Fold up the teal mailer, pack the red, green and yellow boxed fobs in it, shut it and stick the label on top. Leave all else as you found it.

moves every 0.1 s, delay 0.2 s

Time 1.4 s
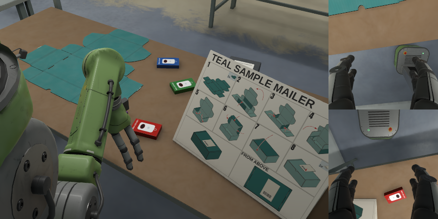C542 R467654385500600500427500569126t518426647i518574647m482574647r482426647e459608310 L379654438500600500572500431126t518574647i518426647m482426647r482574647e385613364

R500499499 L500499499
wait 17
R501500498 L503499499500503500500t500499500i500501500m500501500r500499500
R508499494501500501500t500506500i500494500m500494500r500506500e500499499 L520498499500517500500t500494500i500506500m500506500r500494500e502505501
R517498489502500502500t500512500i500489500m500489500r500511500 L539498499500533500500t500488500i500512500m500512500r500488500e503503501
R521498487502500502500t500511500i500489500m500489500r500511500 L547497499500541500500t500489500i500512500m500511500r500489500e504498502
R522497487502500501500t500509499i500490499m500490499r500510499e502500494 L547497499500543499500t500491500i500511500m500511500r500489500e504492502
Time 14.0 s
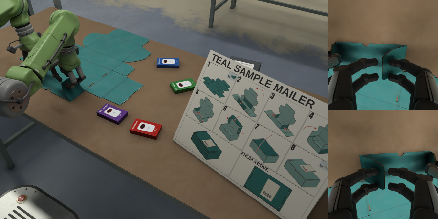C542 R410670477480597513419476554019t518482630i518518631m482518631r482481631e399621396 L385669494520597486419524554020t518518631i518482631m482483631r482519631e320617447

R498513500e499500499 L501514498
R499510499 L500510499r500500501
R499495499 L499495499r500500501
R500479499 L499479499r500499500
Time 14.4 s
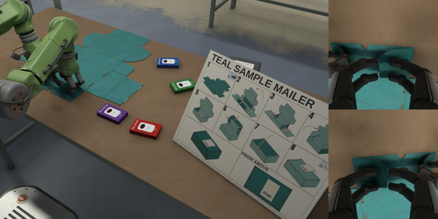C542 R408675478480597513419476554020t518482630i518518631m482518631r482483630e399622396 L386675493520597486419524554020t518518631i518482631m482482631r482519631e320619447

R501466499r500499500 L499467500
R502462498 L498462500
R503464497 L496463502
R507471497 L494470505
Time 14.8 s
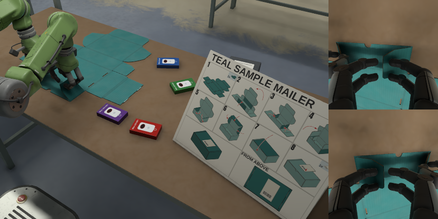C542 R409666478480597514419476554020t518482630i518518631m482518631r482482631e399618397 L386666493520597487419524554020t518518631i518482631m482482631r482519631e320614447

R523481498 L489482520
R540491499 L484492536
R548498500 L480497544
R550500499 L479500545
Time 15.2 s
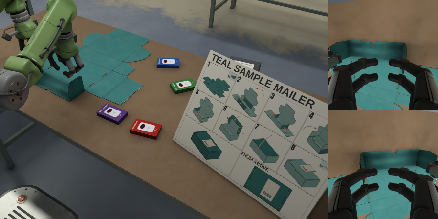C542 R416655477480597514419476554020t518482630i518518631m482518631r482482631e402614400 L382655499520597486419524554020t518518631i518482631m482482631r482518631e322610451

R549502498 L478502544
R548504496 L477504543
R547508495 L476508541501499500500
R546512494 L476512540
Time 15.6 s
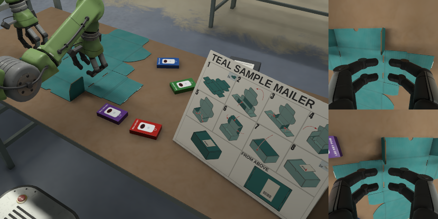C542 R437656476479597513419475554020t518482630i518518631m482518631r482482631e409611406 L373655519520597485419525554020t518518631i518482631m482482631r482518631e324608463

R545516492 L475516538
R543519491 L474519536
R539523489e519499506 L475523531
R532525489 L477525525
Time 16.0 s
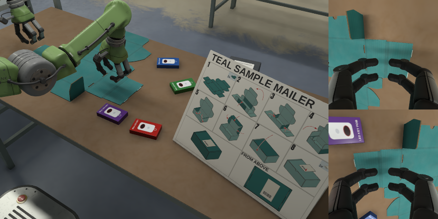C542 R457662474479597513419475554020t518482630i518518631m482518631r482482631e419611410 L363661536521597485419525553020t518518631i518482631m482482631r482518631e324609474

R519517492 L485518514
R508506496 L493508505
hold
hold
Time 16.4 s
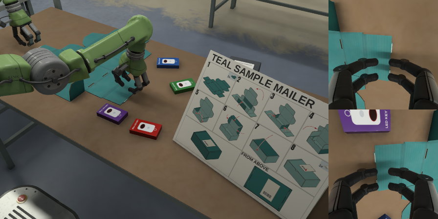C542 R469670470479597513419475554020t518482630i518518631m482518631r482482631e424611410 L355670545520597486419525553020t518518631i518482631m482482631r482518631e323611479

hold
L500500500
R500502500 L500502500
R500512498 L499512499
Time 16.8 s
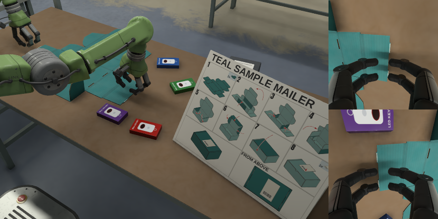C542 R469670470480597514419476554020t518482630i518518631m482518631r482482631e423612410 L355670545520597486419524553020t518518631i518482631m482482631r482518631e323612479

R500522497 L498522498
R499521498 L499521498
R498513500 L501513498
R496506502 L504505497
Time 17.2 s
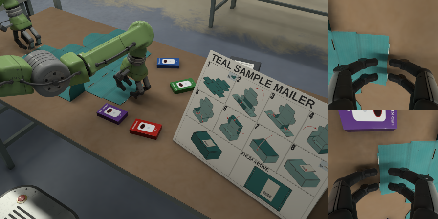C542 R469676469480597513419476554020t518482630i518518631m482518631r482482631e423614410 L355676545520597486419525553020t518518631i518482631m482482631r482518631e323614479

R494502502 L505501496
R493501503t500501500 L506501495
R493500503 L506500495
R495498502t500501501 L504497496
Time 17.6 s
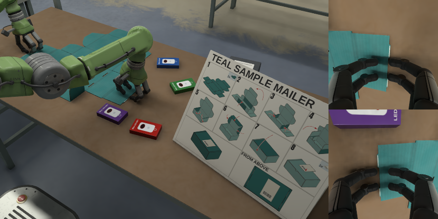C542 R468678470480597513419476554021t518481630i518518631m482518631r482482630e423615410 L356678544520597487419524553020t518518631i518482631m482482631r482518631e323615478

R496495501t500502500 L503494497
R496491501t500504500r500503500 L503491497t500497499r500497499
R495488501t500505499r500504499 L503488496t500496498r500496498
R493484503t500506498r500505498 L505485495t500495498
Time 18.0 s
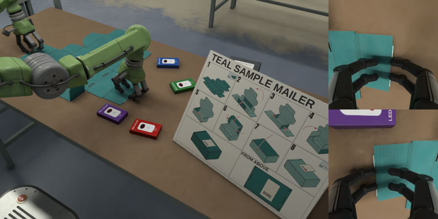C542 R467677471480597513419476554023t518479632i518518631m482518631r482479632e422614410 L357676544520597487419524553023t518521632i518482631m482482631r482521632e323614478

R491481504 L508482494t500494498r500495498
R488481506t500507497r500506497 L511481492r500494497
R486483507t500508497r500507497 L513483491t500493497
R484485509t500508497 L514485490t500492497r500493497
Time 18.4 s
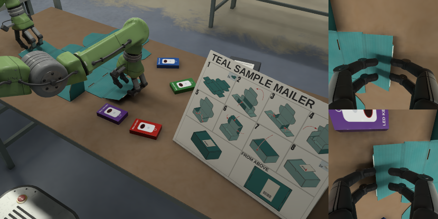C542 R465670472481597513419477554023t518479632i518518631m482518631r482479632e421612411 L359670543520597487419523554023t518521632i518482631m482482631r482521632e324612477

R483488510t500508498r500506498 L516488489
R482491510t500506499 L516491489t500495500
R482494510 L516493489r500498501
R482495510t500501502r500499502 L517495488t500500502r500500502
